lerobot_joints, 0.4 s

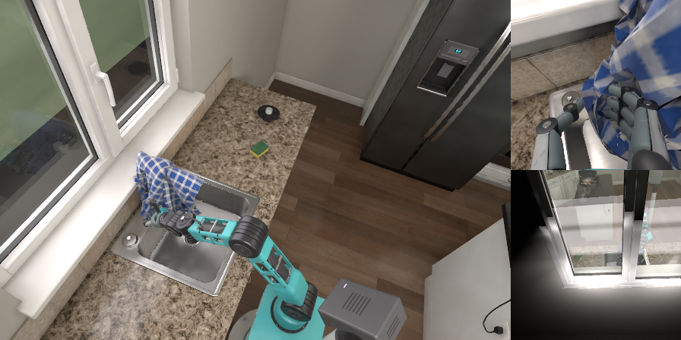R joints 2 32 96 11 3 100, 683 -80 176, 73 -22 -64, -29 -96 -1, 30, tips 0 -23 122, 19 24 124, 0 22 123, -19 21 123. Camera 182 428 1364, 13 -60 -79, -93 -35 12
{"j1.pos": 1.7, "j2.pos": 32.0, "j3.pos": 95.5, "j4.pos": 11.4, "j5.pos": 3.5, "j6.pos": 99.6, "grip.pos": 28, "thumb_x.pos": 0.0, "thumb_y.pos": -22.9, "thumb_z.pos": 122.0, "index_x.pos": 19.3, "index_y.pos": 24.0, "index_z.pos": 123.6, "middle_x.pos": 0.0, "middle_y.pos": 21.7, "middle_z.pos": 122.7, "ring_x.pos": -19.3, "ring_y.pos": 21.2, "ring_z.pos": 123.1}

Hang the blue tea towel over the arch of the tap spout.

{"j1.pos": -2.1, "j2.pos": 27.6, "j3.pos": 101.6, "j4.pos": 14.3, "j5.pos": 2.3, "j6.pos": 102.3, "grip.pos": 49, "thumb_x.pos": 0.0, "thumb_y.pos": -35.1, "thumb_z.pos": 122.0, "index_x.pos": 19.3, "index_y.pos": 33.4, "index_z.pos": 123.0, "middle_x.pos": 0.0, "middle_y.pos": 33.7, "middle_z.pos": 122.9, "ring_x.pos": -19.3, "ring_y.pos": 33.9, "ring_z.pos": 123.2}
